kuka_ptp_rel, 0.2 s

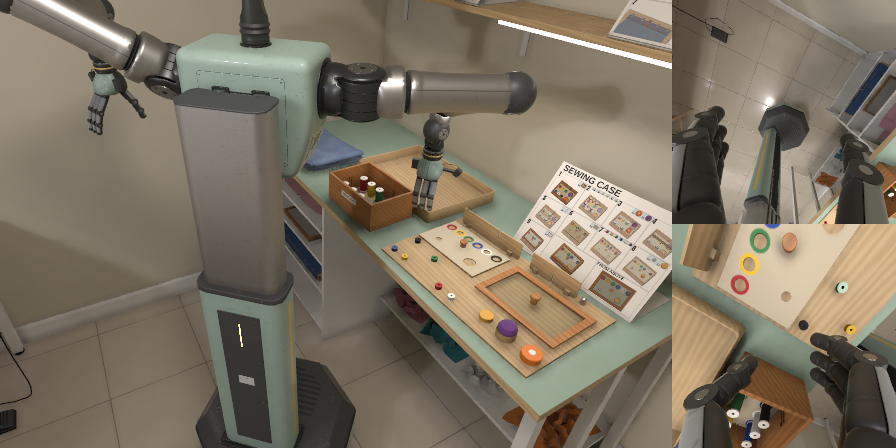R joints 95 75 -119 117 -68 -9 -44, 386 -397 148, -1 1 -100, -99 12 1, 60, tips 0 -39 145, 23 38 146, 0 38 147, -23 38 146. L joints 43 138 -52 135 -66 24 -101, 198 526 370, 1 0 -100, 90 -43 1, 126, tips 0 76 145, 23 -74 147, 0 -74 147, -23 -74 147. Torso joints 860. Base. Camera -931 -437 917, 80 20 -56, 26 -97 2

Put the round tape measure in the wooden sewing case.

R: PTP_REL {A1 -0.01, A2 8.86, A3 0.32, A4 1.99, A5 -0.96, A6 -1.17, A7 0.33}
R: GRIP(60.2)
L: PTP_REL {A1 -0.07, A2 -0.09, A3 0.04, A4 -0.07, A5 -0.01, A6 -0.01, A7 0.02}
